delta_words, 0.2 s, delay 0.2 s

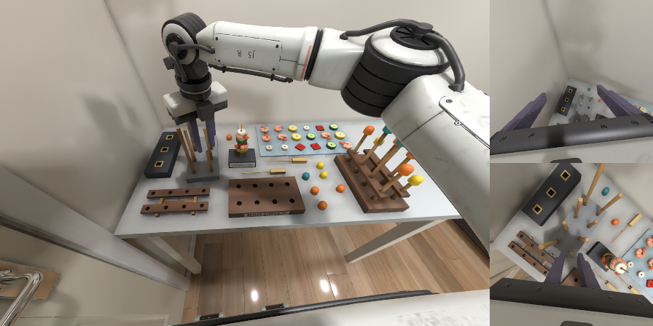R -117 317 365, -8 99 12, 81 0 59, 30. L -216 -24 441, -30 82 49, 85 0 52, 128. Camera 459, 0 74 68, 100 0 0

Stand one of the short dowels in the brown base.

R down 34 away 1 tipaway 0 L right 0
